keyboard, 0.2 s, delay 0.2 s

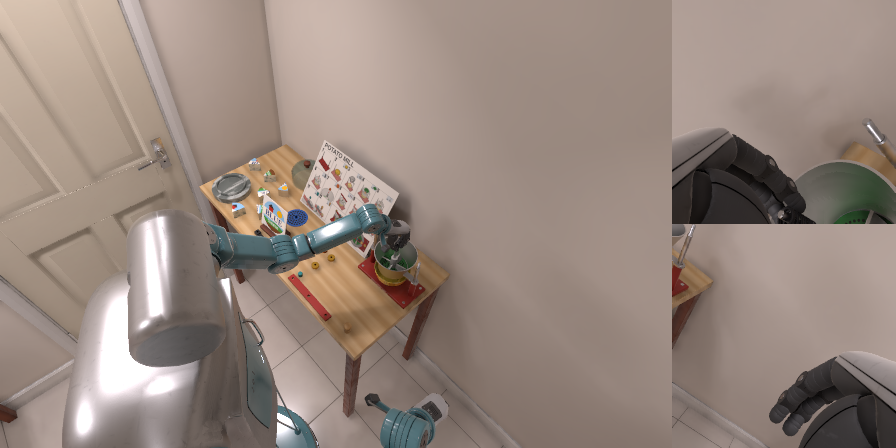R 196 921 228, -3 100 1, 84 2 55, 40, tips 16 20 124, 24 75 125, 7 75 125. L 209 1003 785, 5 100 5, -86 7 -51, 8, tips 16 -35 124, 24 -59 125, 7 -58 125. Base. Camera 1211, 0 75 66, 100 0 0

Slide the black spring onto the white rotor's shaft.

L> f11 x8
